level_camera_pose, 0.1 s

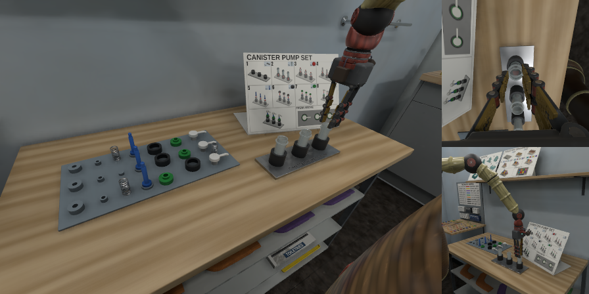R 370 277 582, 0 100 0, 49 0 -87, 28. Base. Camera 397, 3 57 82, 100 -6 0
R593569395500600500549500413028 B500500500

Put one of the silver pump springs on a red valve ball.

R592568395
